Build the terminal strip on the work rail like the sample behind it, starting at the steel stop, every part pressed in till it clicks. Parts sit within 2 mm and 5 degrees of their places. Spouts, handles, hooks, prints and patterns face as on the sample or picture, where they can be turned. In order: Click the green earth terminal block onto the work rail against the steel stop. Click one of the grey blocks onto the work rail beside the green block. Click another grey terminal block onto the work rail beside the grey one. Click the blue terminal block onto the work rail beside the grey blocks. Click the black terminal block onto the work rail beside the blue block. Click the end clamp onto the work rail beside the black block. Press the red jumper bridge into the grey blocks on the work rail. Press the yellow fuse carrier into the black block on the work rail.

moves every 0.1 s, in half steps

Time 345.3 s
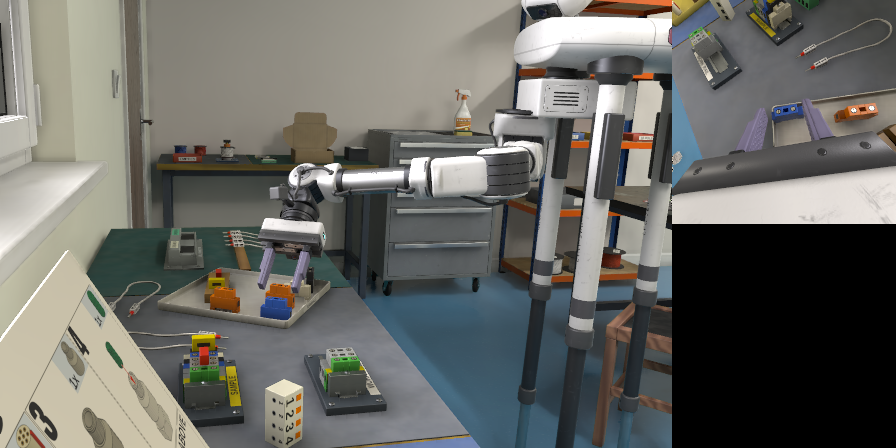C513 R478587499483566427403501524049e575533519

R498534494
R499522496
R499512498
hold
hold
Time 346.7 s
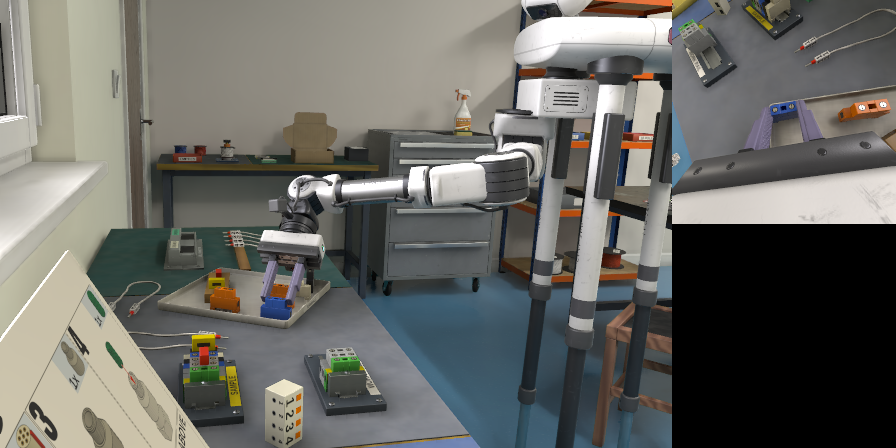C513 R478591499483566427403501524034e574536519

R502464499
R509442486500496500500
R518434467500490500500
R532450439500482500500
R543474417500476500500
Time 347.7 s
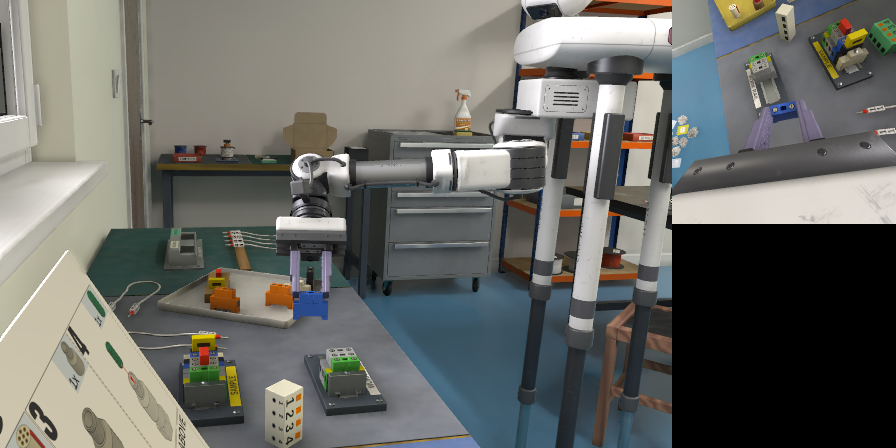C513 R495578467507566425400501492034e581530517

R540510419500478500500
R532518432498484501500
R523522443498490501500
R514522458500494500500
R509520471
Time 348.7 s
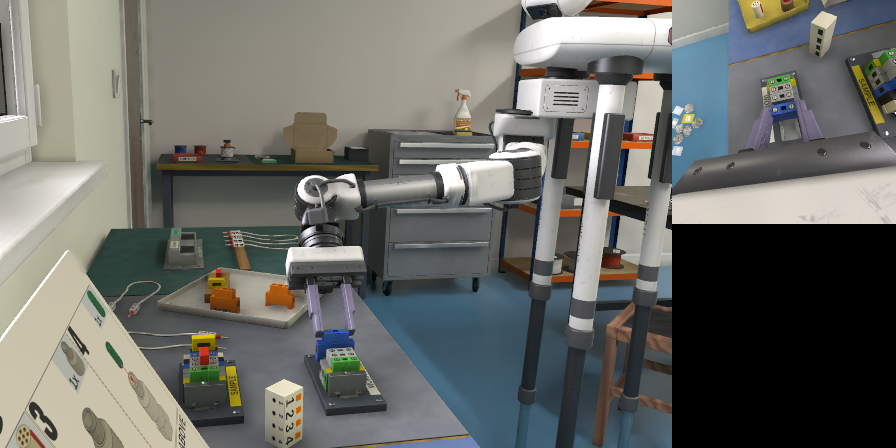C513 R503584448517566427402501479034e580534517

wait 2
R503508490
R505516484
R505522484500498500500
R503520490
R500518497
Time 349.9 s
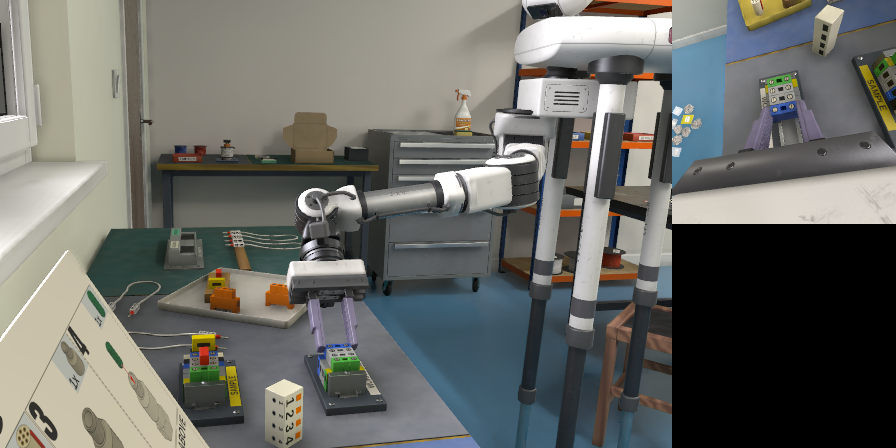C513 R504588446518565426403501478034e578537517

hold
R499518498
R499510498
R499506498
R498504501503500500512
R497502500
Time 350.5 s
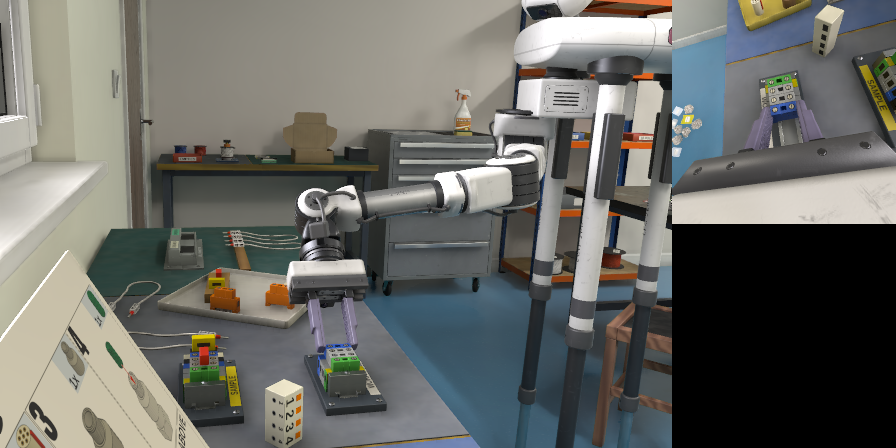C513 R504588446518565426403501478034e579537517

hold
hold
R500500500
hold
hold
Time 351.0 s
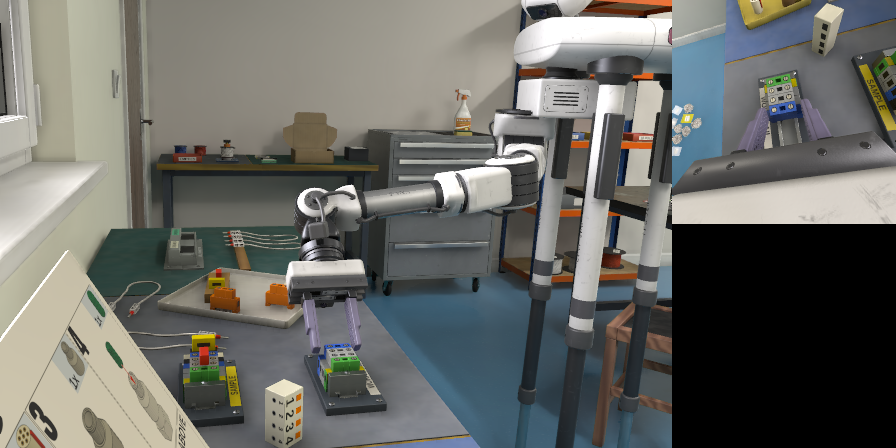C513 R504588446518565427403501478046e578537517

hold
R499484508500502500500
R495466521500504500503
R493452542500512500500
R494456559500522500500
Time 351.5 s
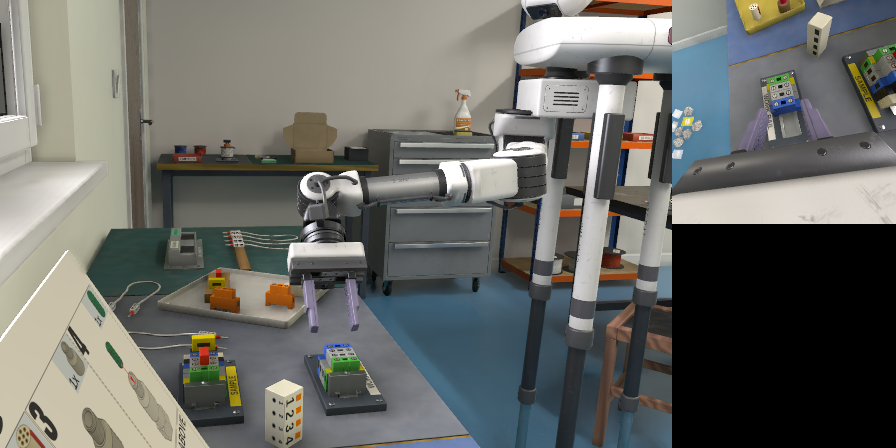C513 R503582451513566426401501484049e581534516

R492470568500532500500
R492488568500538500500
R492498568500540500500
R494500569502542499500
R492500570502542499500
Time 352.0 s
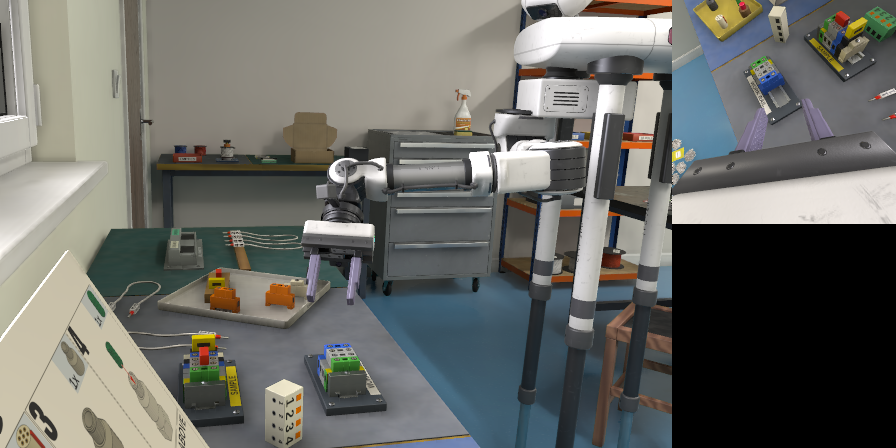C513 R501579469488566426402502518049e596529513

R492500570502540499500
R492502570500540500500e548488497
R493502572500540500500
R495500571500540497500
R493500572500540497500
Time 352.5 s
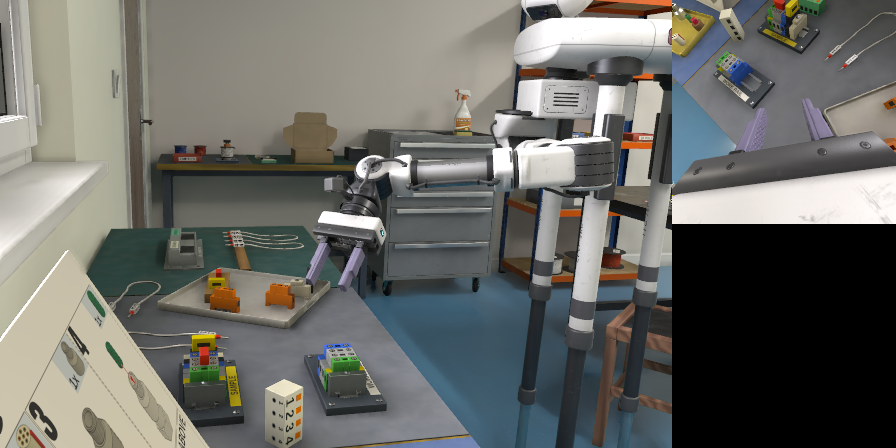C513 R499579487464567435414503551049e608527513

R493502572502540499500
R494502574502540499500
R494500574502540499500
R494500574500542500500e530494503
R494500574500542500500e530492503
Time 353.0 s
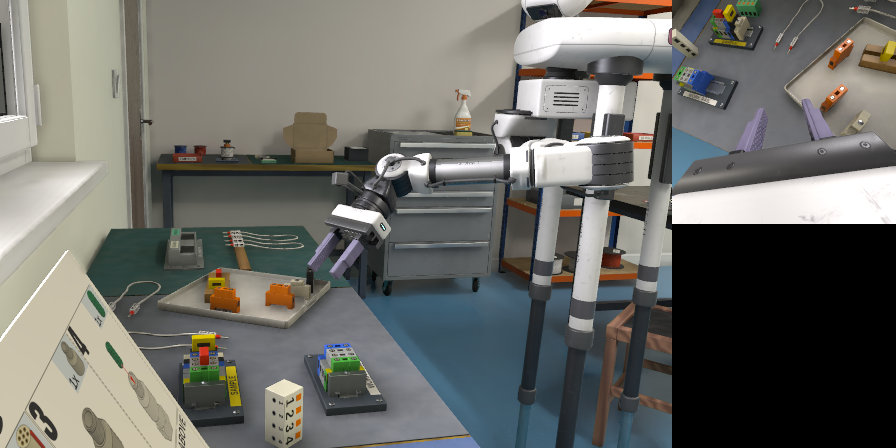C513 R497579506444568452437503578049e616527513

R497500574502540499500e525490504
R497502577502540499500e522488503
R495500575502540499500
R495500575502540499500
R498502576502540499500
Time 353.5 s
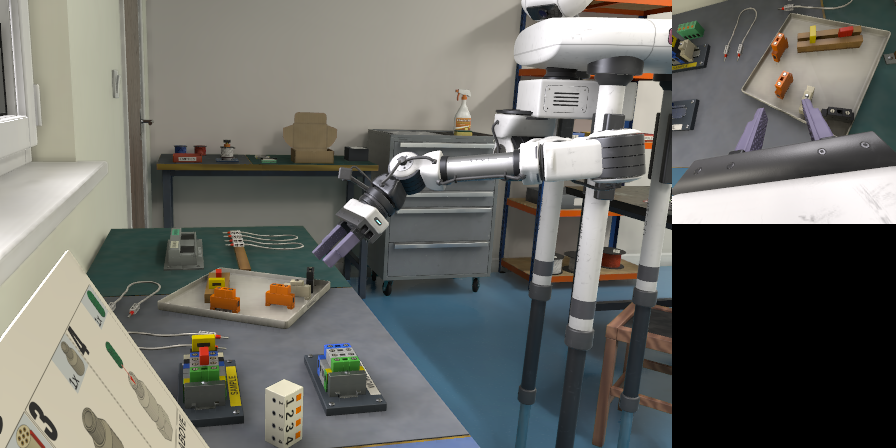C513 R496579526431569476468502595049e621524514

R499502573502540499500
R499502570502538499500e502478503
R496502560500532500500e497478502
R495506551500526500500
R490512537502520499500
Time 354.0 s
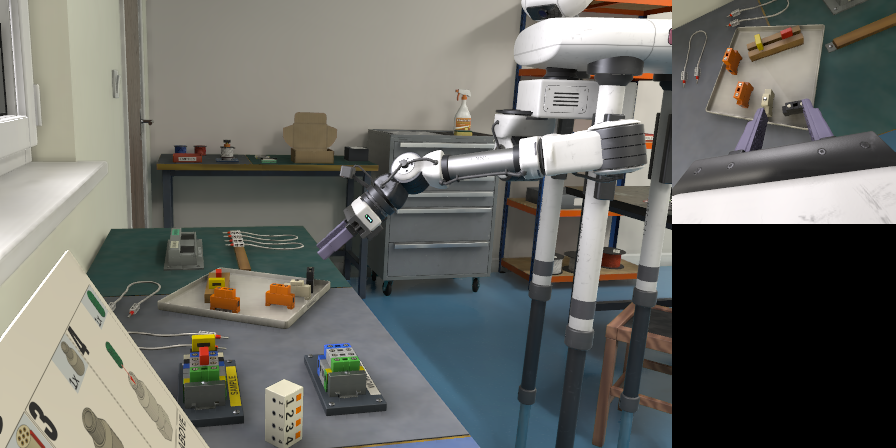C513 R495580541428569496496502600049e621520515

R486514525502514499500
R488514514
R492510506
R497504500500500500500
hold
hold
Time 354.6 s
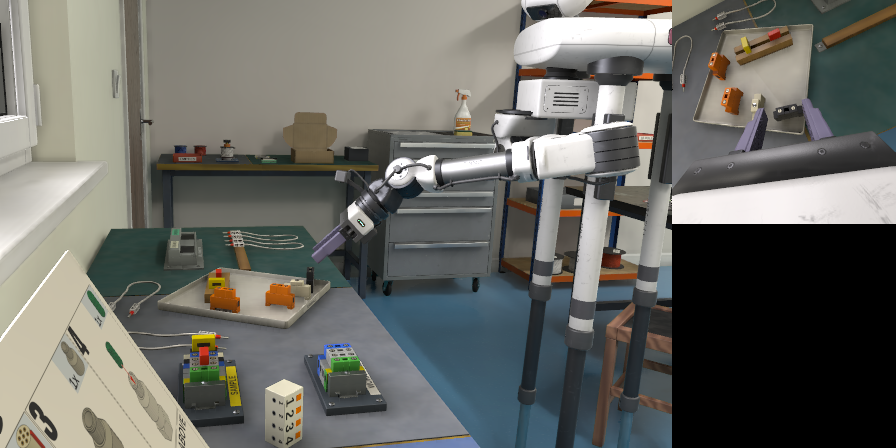C513 R493583544428569500501501600049e618521514

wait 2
R494516499
R490534500501498502500
R490544500
R493538500
R496524501
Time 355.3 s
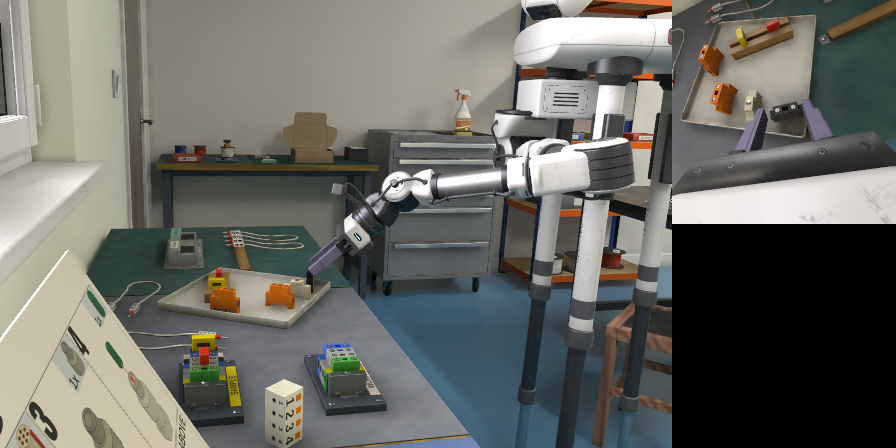C513 R491589544428569500500500600049e616529513

R498514501
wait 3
R500500500500500500472
hold
R500502500
hold
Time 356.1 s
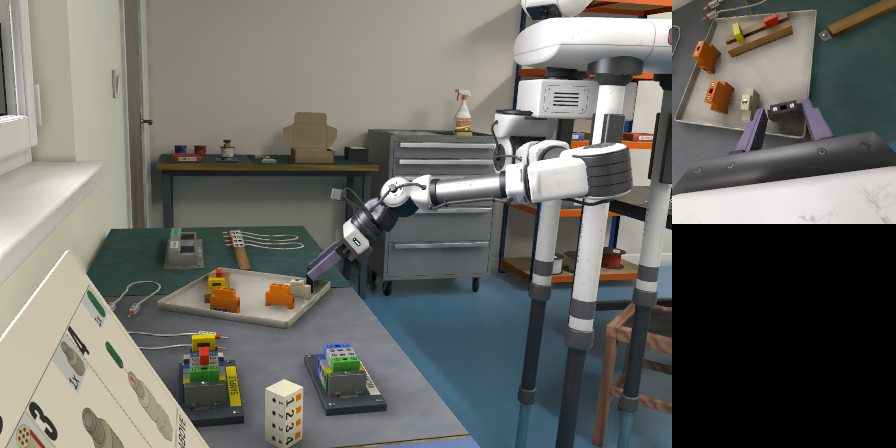C513 R491592544428569500500501600043e616530513

hold
hold
hold
hold
R500482500e497476502
R500460497500498500500
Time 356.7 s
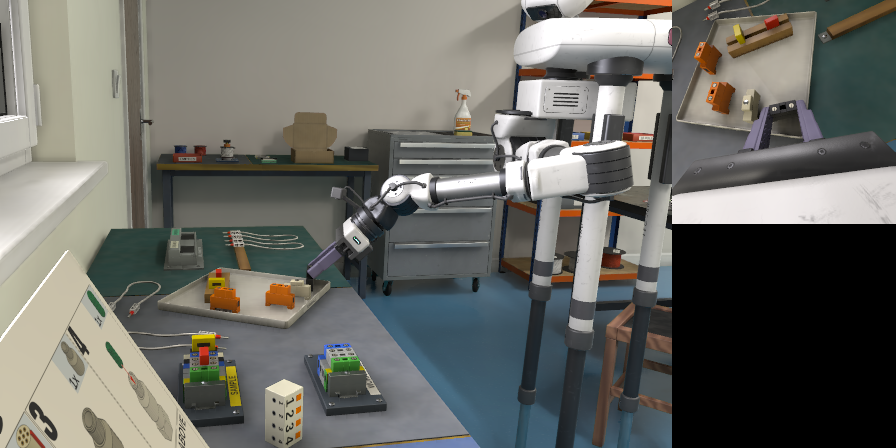C513 R491590544427569500500501600034e616529513

R501438487500492500500
R503432473500484500500
R503452453500474500500
R502480439500466500500e503496500
R502496432500462500500
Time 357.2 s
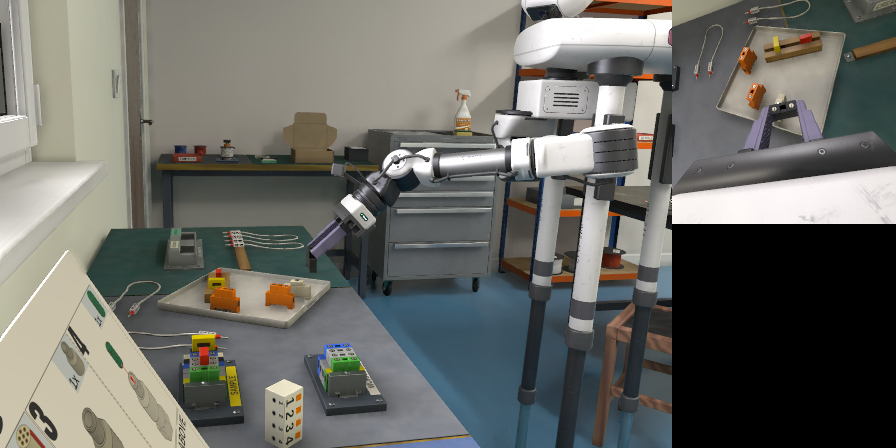C513 R492578533429569485480500598034e618522514

R502500432500460500500
R505500432500460500500
R505500432498462501500
R505500432498462501500
R506500434500460500500e477500499
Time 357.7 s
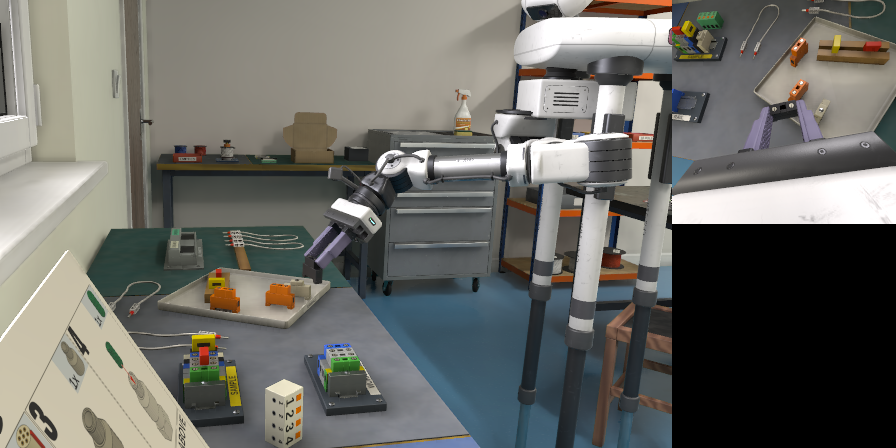C513 R493579516438569462448501585034e616525513

R506500434500460500500
R506498434500462500500
R507500435500462500500
R507500435500460500500
R507500435500460500500
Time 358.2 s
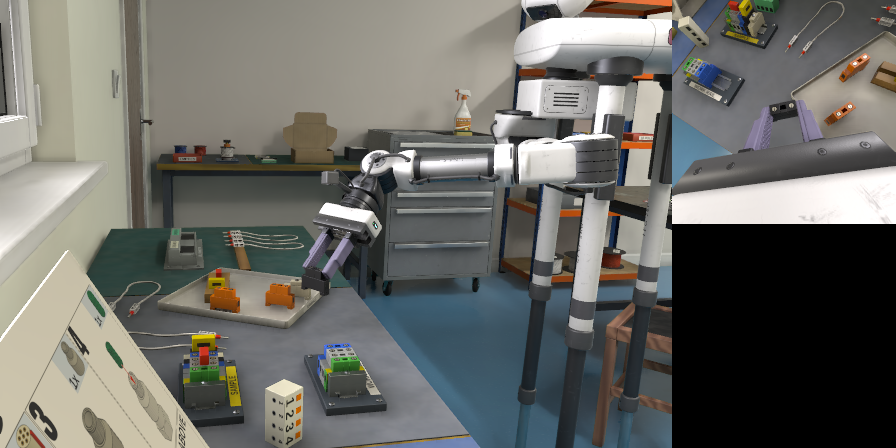C513 R495579499455569443422501562034e609526513

R509500434500460500500
R508500437500462500500
R508500437499462498500
R508500437499460498500
R508500437500460500500
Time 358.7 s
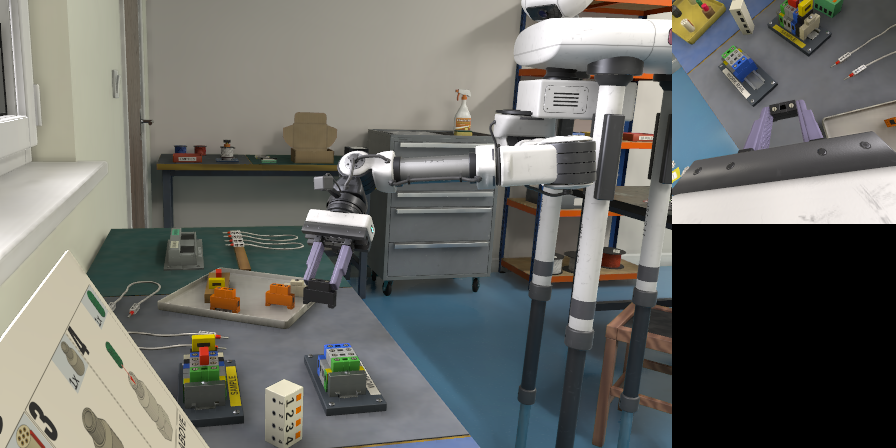C513 R497578483478569431405502532034e600527513

R510502439500462500500
R510500439500462500500
R508500440500462500500
R508500440500462500500
R509504441500464500500
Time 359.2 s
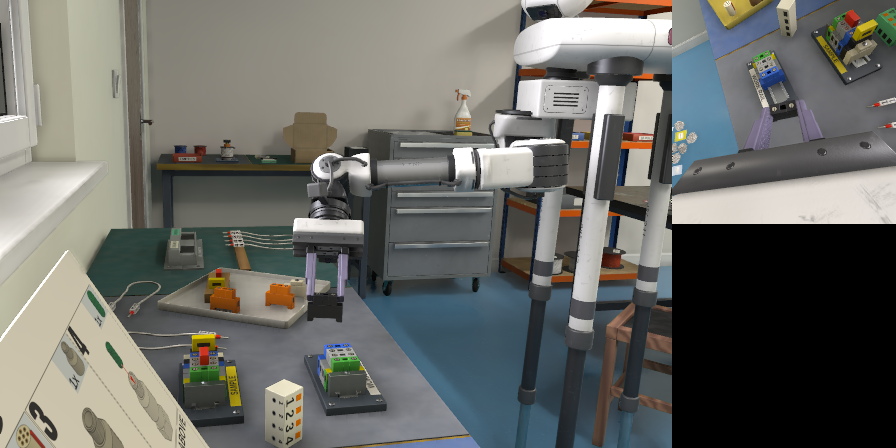C513 R500579467502569427400502498034e589529514

R510506443500466500500
R509512444500472500500
R508520447500478500500
R508524457498488501500
R506520468498494501500
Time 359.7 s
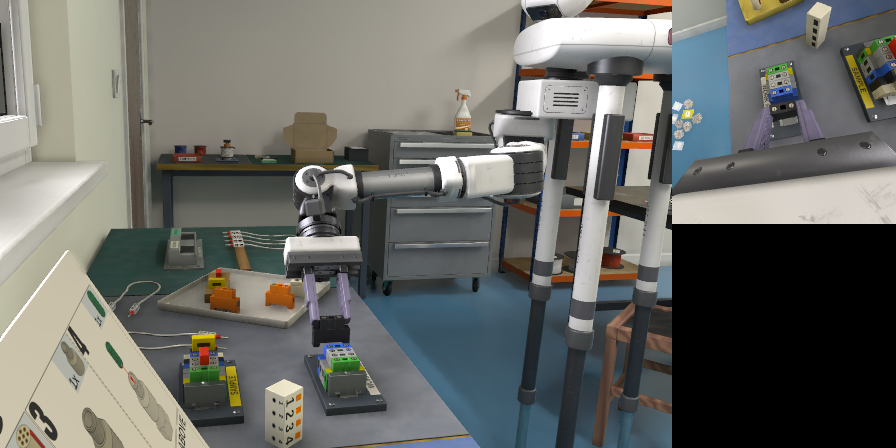C513 R502583454516568429402501479034e580532517

R506512481
R501508492
R500504497
hold
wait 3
R501508492
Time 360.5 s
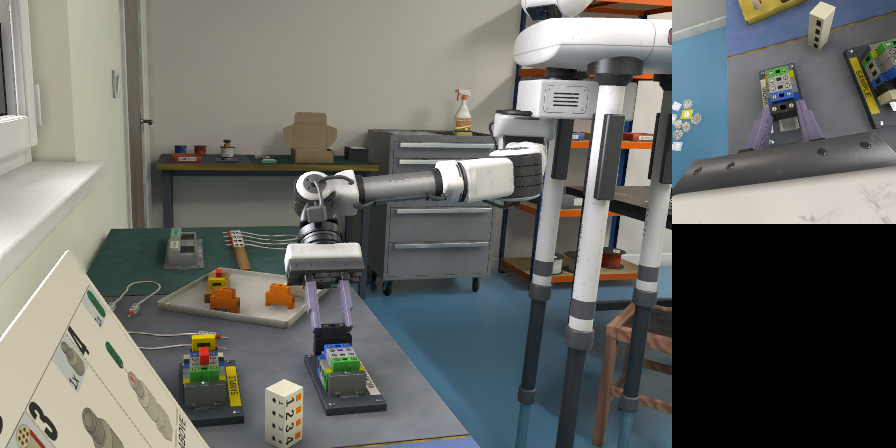C513 R502584452517568429402501478034e580533517

R504518485499500498500
R504522485
R501518492
R500516497
R502516499
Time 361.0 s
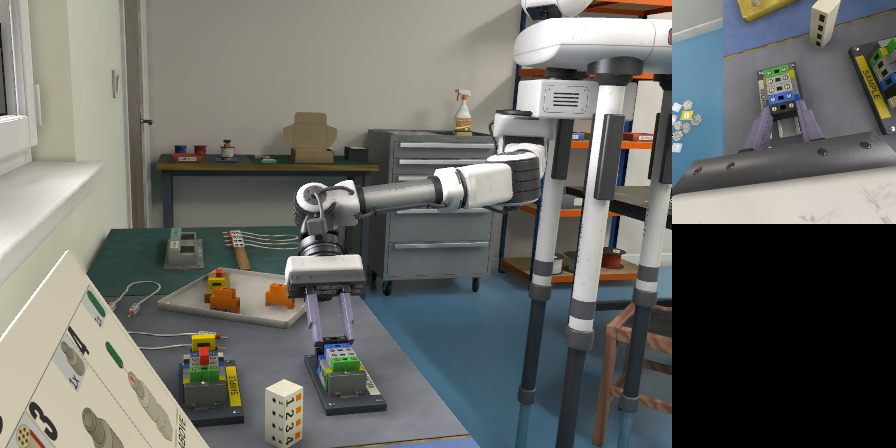C513 R503588449517568428402502478034e579536517

R500518500
R500520500
hold
hold
R498514501
R498508501
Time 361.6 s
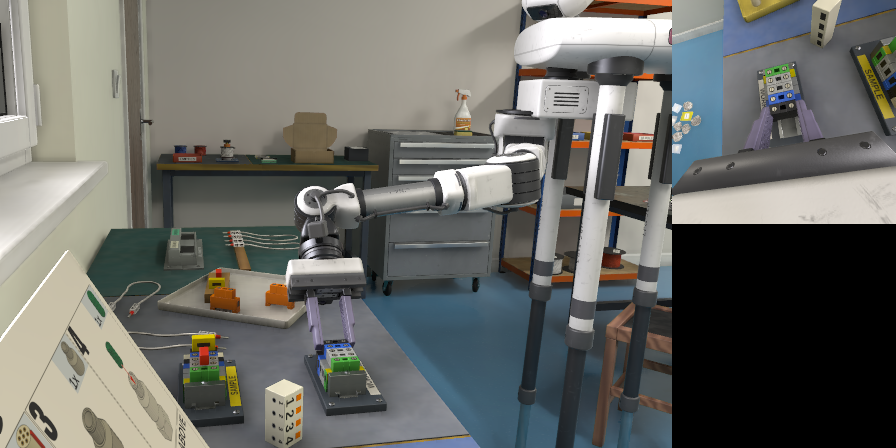C513 R503589449517567428402502478034e579536517

R498506501
R500504500503500500512
R500502500
hold
hold
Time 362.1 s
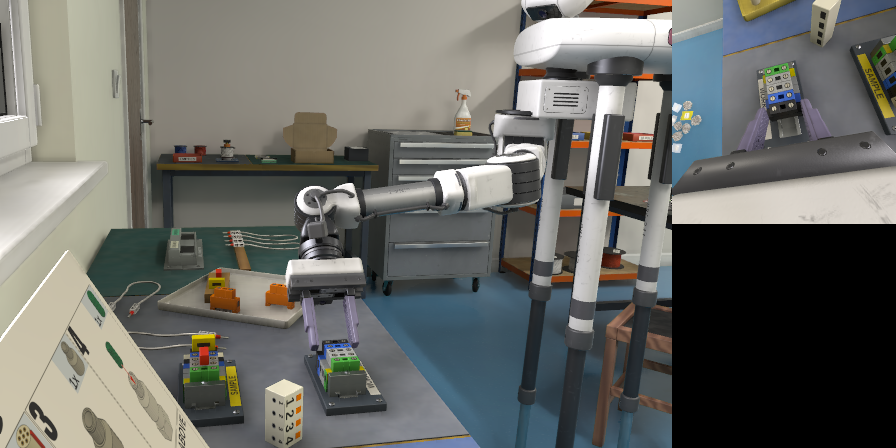C513 R503589449517568428402502478046e579536517

hold
hold
R498484507
R495468521
R490454544500504500500
R487454567500508500519
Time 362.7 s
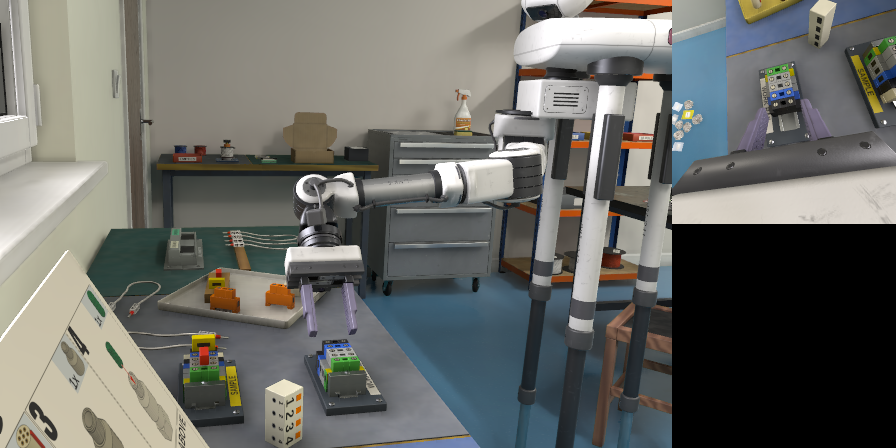C513 R502584454516568429402502479046e580533517

R482468587500512500500
R480486601500514500500
R480498609500516500500
R480500609500516500500
R480500609500516500500
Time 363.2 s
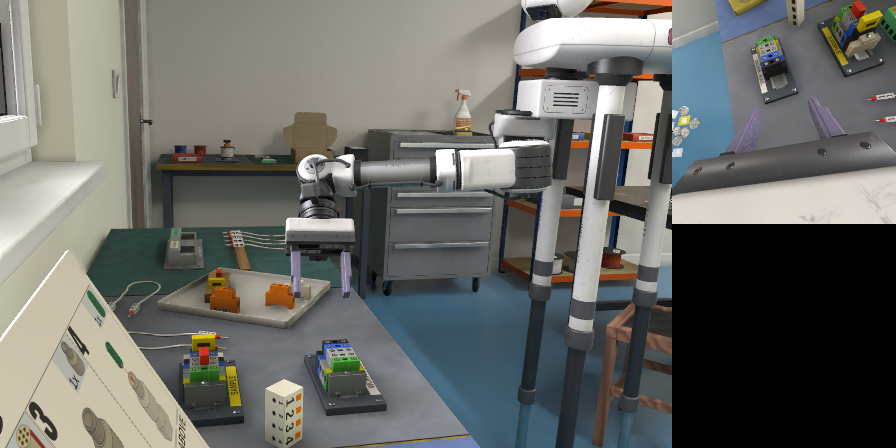C513 R497580479507568427400501492065e583530516

R479502610500516500500
R480502611500516500500
R479500610500516500500e471476511
R477500611500516500500e465460516
R479500610500516497500e461462518
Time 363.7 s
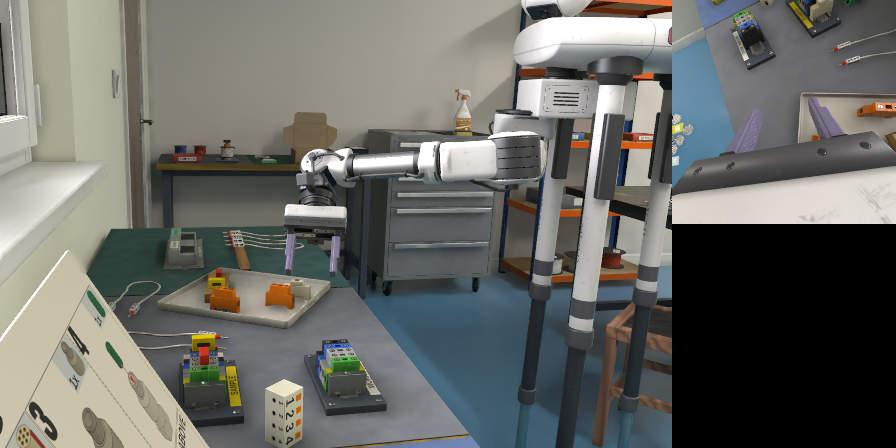C513 R492580507496567426400501506065e577525518

R481502606502516499500e461462521
R482502595502514499500e459470522
R485504581500512500500
R485508568500510500500e467486519
R487514544500508500500e475484516
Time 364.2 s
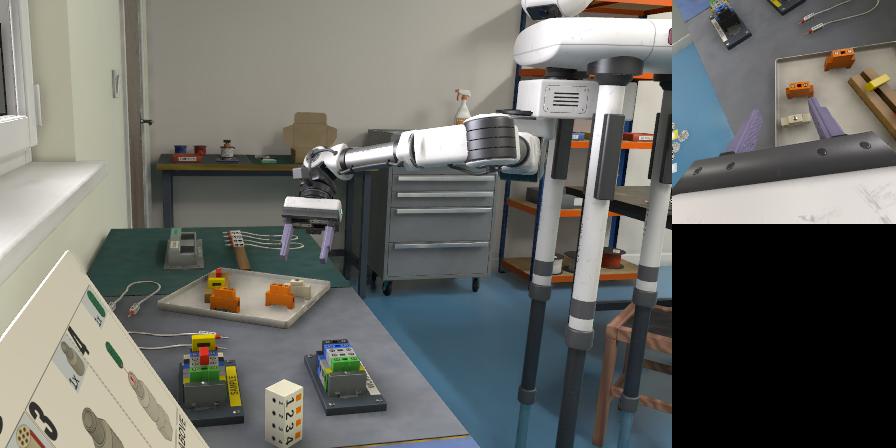C513 R487581529488568427402501518065e568519523

R489518525500506500500e482482513
R495516506
R496508501
hold
R500502500
hold
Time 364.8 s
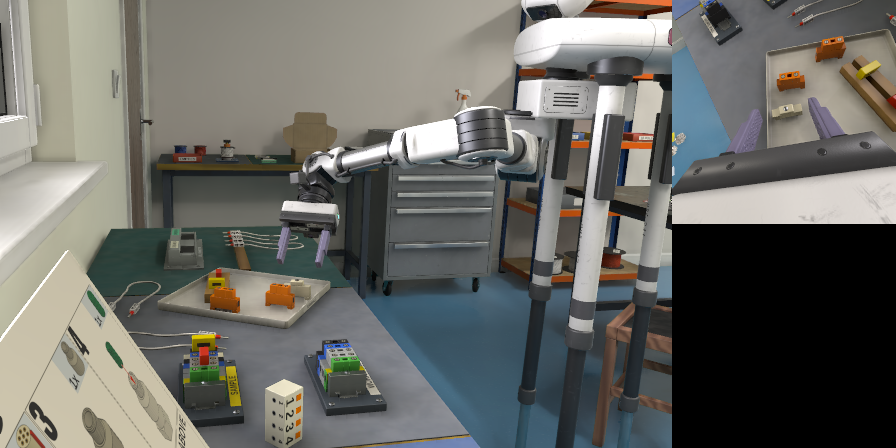C513 R485583532486568428402501521065e565517525

hold
hold
R501514494
R500528490
R499540488500498500500
R497542490
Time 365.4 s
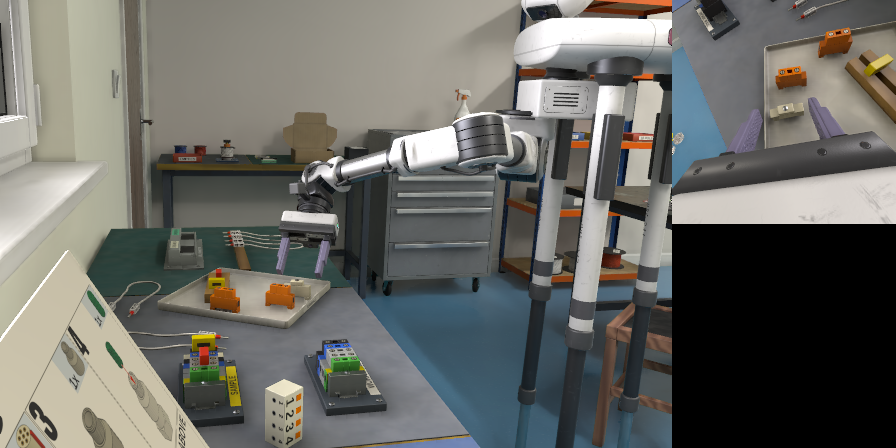C513 R485589531486568428402501520065e565520525

R497538492500498500500
R498526494
R499516498
R500508500
R500504500
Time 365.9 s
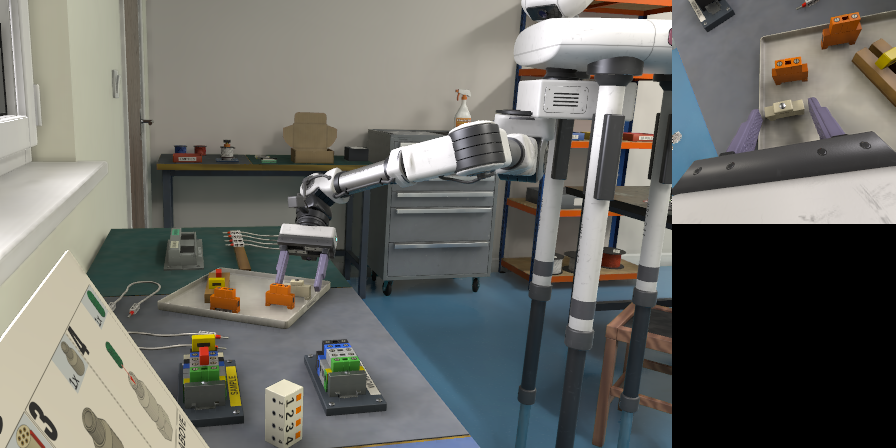C513 R485594530487568427402501519065e564524525

hold
R500500500500500500473
R500500500
hold
hold
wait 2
